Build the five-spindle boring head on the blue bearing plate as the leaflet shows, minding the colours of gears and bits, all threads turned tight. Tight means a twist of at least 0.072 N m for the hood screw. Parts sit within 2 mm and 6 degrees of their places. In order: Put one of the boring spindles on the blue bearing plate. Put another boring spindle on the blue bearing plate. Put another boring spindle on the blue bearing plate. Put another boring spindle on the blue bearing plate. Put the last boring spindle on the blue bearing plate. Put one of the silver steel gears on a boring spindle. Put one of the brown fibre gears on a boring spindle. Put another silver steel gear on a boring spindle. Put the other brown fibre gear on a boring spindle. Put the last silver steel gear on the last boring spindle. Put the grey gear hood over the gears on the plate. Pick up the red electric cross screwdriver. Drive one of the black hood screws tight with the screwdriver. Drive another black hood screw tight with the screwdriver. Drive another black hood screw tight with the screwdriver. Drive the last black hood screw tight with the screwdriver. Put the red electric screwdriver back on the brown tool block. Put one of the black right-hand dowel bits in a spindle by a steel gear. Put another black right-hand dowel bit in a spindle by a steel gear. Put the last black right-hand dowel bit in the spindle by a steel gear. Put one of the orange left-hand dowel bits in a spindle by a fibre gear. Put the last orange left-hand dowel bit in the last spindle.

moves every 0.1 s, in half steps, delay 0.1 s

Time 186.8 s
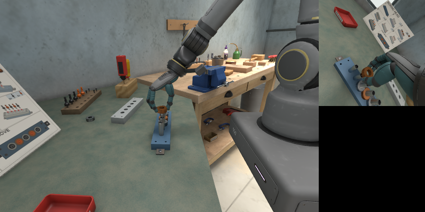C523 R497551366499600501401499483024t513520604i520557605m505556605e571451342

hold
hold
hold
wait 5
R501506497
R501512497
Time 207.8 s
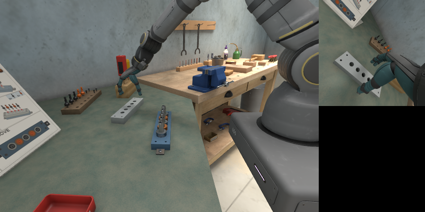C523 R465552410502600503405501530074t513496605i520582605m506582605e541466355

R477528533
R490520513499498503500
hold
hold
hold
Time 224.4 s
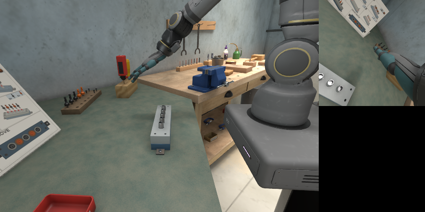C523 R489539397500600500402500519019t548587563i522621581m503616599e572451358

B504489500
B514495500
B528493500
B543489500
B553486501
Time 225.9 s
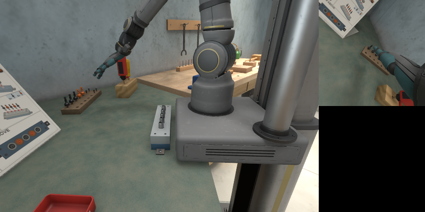C523 R448538418500600500402500518019t548587563i522621581m503616599e531451380

hold
R491502510
R482506520
R464514543
R446518563
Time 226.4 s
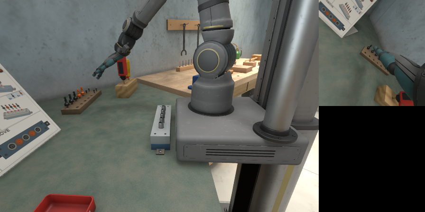C523 R446539420500600500402500518019t548587563i522621581m503616599e530452382

R426526584
R412530601
R403534611
R402534614
R414532600
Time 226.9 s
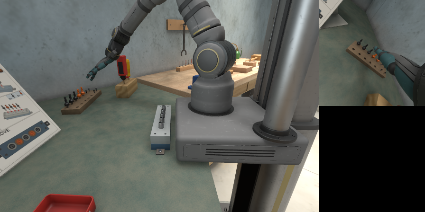C523 R431545438501600500402501518019t548587563i522621581m503616599e513460396

R426528584
R448524558
R466518538
R483510518
hold
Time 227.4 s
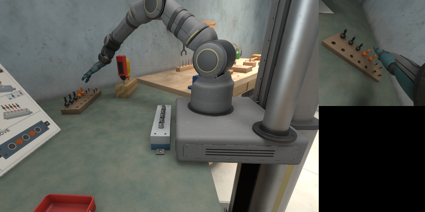C523 R416551455501600500402501518019t548587563i522621581m503616599e499475407

hold
R500500500
hold
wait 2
R500510500
R498522501
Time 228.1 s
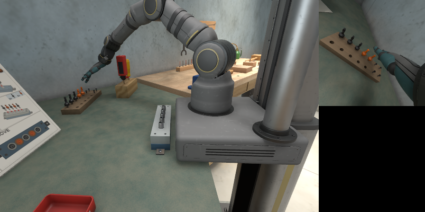C523 R416552456500600500402500518019t548587563i522621581m503616599e499476408

R498544501
R498560501
R500562500
R499552498
R500538500
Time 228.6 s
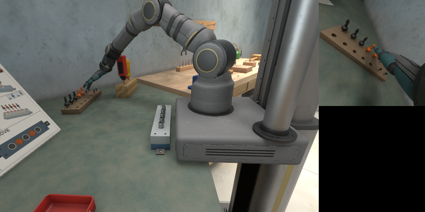C523 R416562456500600500402500518019t548587563i522621581m503616599e497480410

R500528500
R498522501
R500520500
R500520500
R500518500
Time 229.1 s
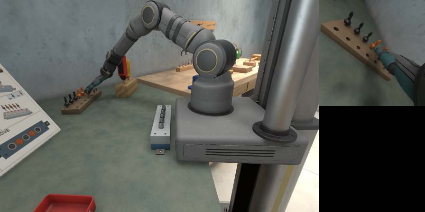C523 R415568456500600500402500518019t548587563i522621581m503616599e496483412

hold
Rm500507494
hold
hold
R500500500
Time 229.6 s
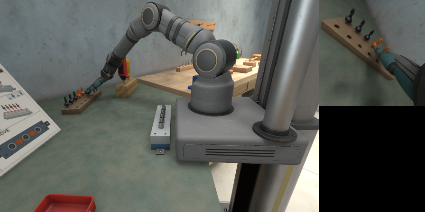C523 R415570456500600500402500518022t547587563i522621581m503622593e496484413

hold
R503500497
R508500494
R517498489
R524498486
R527498482
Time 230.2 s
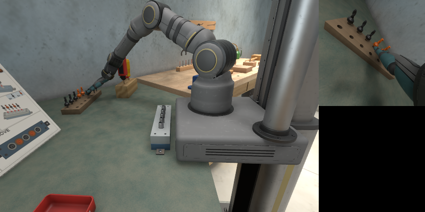C523 R417570455500600500402500518022t547587563i522621581m503623592e497483413

R528500480
R530500479
R530498479
R525500483
R519500488
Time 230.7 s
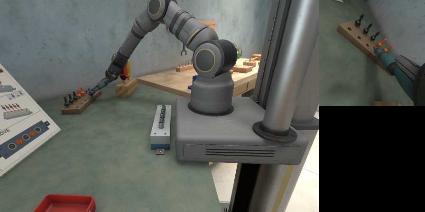C523 R424570450500600501402500518022t547587563i522621581m503623592e502477413

hold
hold
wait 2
R500490500
R500476500
R500456500
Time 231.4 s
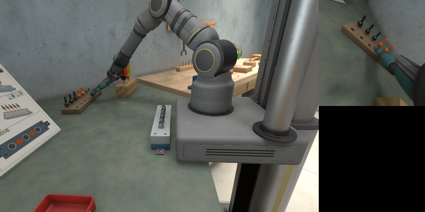C523 R426570449500600500402500518022t547587563i522621581m503623592e503476413

R500442500
R500444500
R499456498
R500476500
hold
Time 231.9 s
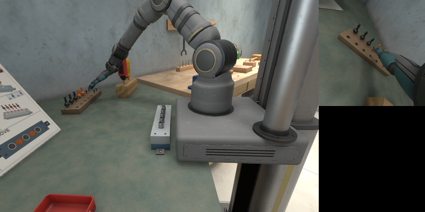C523 R426560449500600500402500518022t547587563i522621581m503623592e505471408

hold
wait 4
R498494501
R498486501
R498472501
R500462500
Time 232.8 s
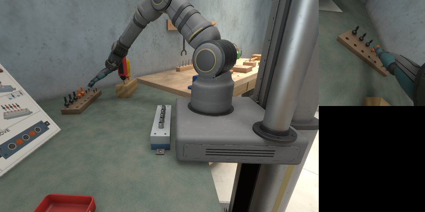C523 R425558449500600500402500518022t547587563i522621581m503623592e505470407

R500464500
R500472500
R500486500
hold
hold
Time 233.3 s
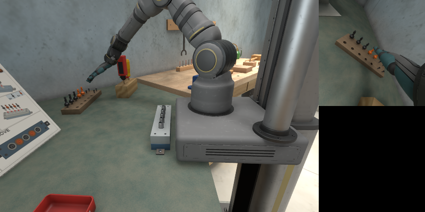C523 R425551449500600500402500518022t547587563i522621581m503623592e506468405

hold
Rt503498501
Rt519481509i499497503m500500499
Rt522452523i497493506m500495501
Rt504424532i496491507m500489501
Rt466411524i497493505m500490497
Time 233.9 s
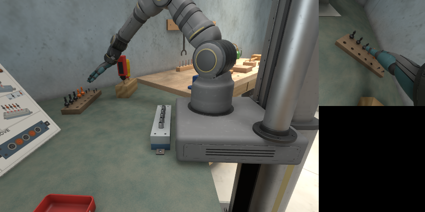C523 R425551449500600500402500518046t568559578i520616586m503620595e506467405

Rt448425506m500497495
Rt455454494m500498497
Rt475478490m500499499
Rt493491494
Rt497496496
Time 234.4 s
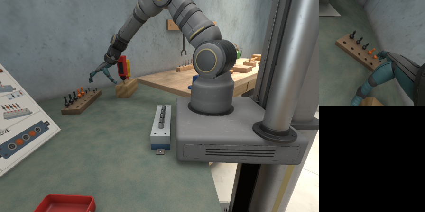C523 R425551449500600500402500518081t515471592i518611589m503611591e506467405

Rt497499498
R498496501t498499499
R494488500t499500499
R478482500503498501500
R454480499510494504500
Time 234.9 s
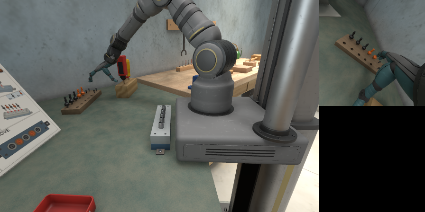C523 R425550449500600500402500518081t513469589i518611589m503611591e506467405

R426486498518490508500
R400494498528484510500
R386510497532482510500
R384530498535482512500
R406552498528486510500
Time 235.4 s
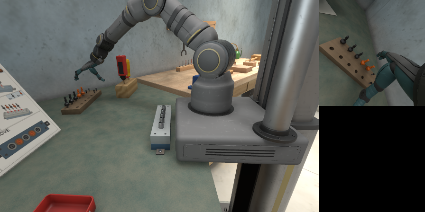C523 R406549449494598517401493508081t513469589i518611589m503611591e498473404

R437566500
R468564502
R487550501
R497530499501500502500
hold
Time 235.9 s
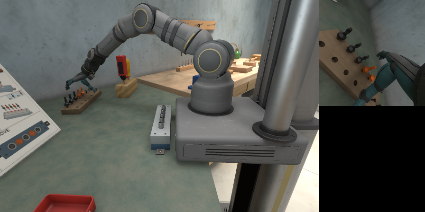C523 R395561450490596526401489502081t513469589i518611589m503611591e489486406

hold
R501500502
hold
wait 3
R500506500
R502514499
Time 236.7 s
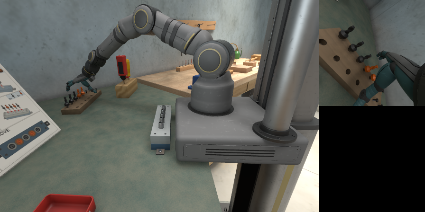C523 R395562450489596526401488502081t513469589i518611589m503611591e489487406

R503524501
R503530501
R503534501
R500534500
R500528500
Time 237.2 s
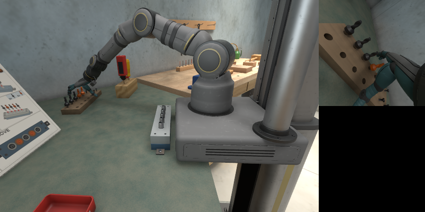C523 R395567450489596526401488502081t513469589i518611589m503611591e489489408

R500524500
hold
hold
hold
Rt500502503i500497503m500497503
Rt500504505i500495504m500494504
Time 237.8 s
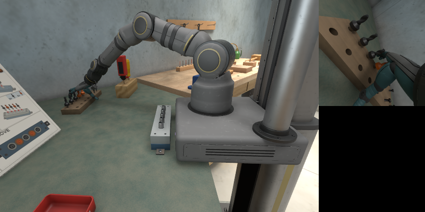C523 R395572450489596526401488502081t513469589i518611589m503611591e488492409

Rt500504504i500494504m500494504
R500500500t500503503i500494505m500494504
Rm500495504
Rt500502501i500496503m500496503
Rt500502501i500493504m500495503
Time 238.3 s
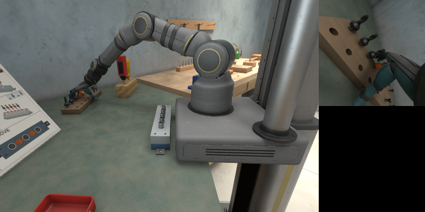C523 R395572450489596526401488502081t513474594i518603596m504603597e488492409

Rt500503502i500493504m500495503
Rt500503502m500496503
Rt500504503i500496503m500496503
Rt500504503i500496503m500496503
Rt500505503i500495503m500495503
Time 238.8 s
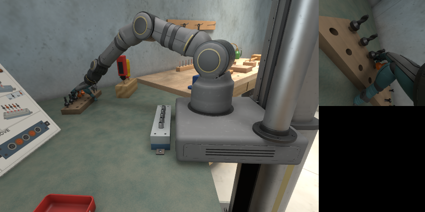C523 R395572450489596526401488502081t513478597i518595601m504596602e488492409

Rt500504502i500493503m500495503
Rt500504502i500494503m500494502
Rt500504502i500499500m500494501
Rt500504502m500495500
Rt500505503m500495500
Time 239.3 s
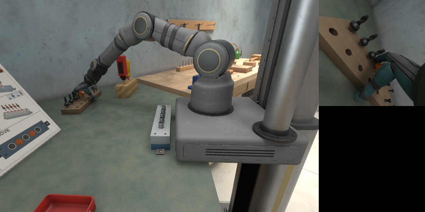C523 R395572450489596526401488502081t513484601i518590604m504588605e488492409

Rt500505502m500501500
Rt500505502i500501500m500501500
Rt500508502i500494502m500497500
Rt500509503i500492503m500494501
hold
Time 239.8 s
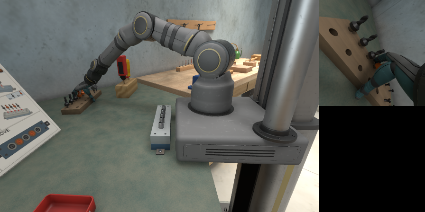C523 R395572450489596526401488502081t512488602i518591604m504589605e488491409

hold
R504502498500502500500t501507502
hold
R507502497500506500500
R512502493500508500500
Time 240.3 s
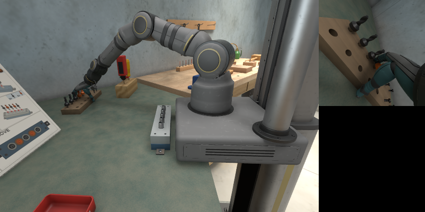C523 R395572449489596526401488503081t512490603i518589604m504587606e488491409

R517502489500514500500t502507502i499491503m500493500
R520502485500516500500t503508502i499490503m500492500
R521504483499518498500
R523504482499520498500t504510502i500489503m500492500
R523504482500520500500t504511502i500488503m500491500
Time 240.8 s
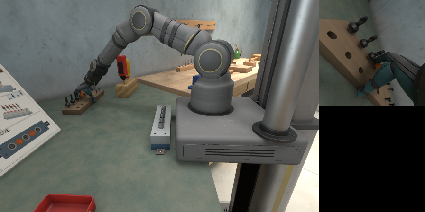C523 R399572447492596527402488513081t511492604i517589604m503587605e487487404

R523504482500520500500t505512503
R520502485500518500500t505513503i500487503m500490501
R516502487500514500500t506515503
R513502490500510500500
R510502492500508500500t507517503i499486503m499488500
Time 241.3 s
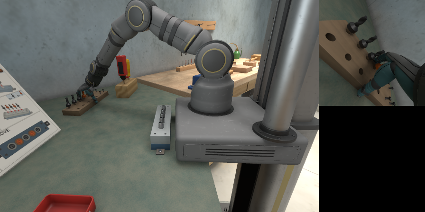C523 R403572445495596528404488525081t510492604i518588605m504588605e486484396

hold
Rt507518503i499484504m499487501
Rt507520503i499483504
Rt508521503i499482504m500486501
Rt508523503
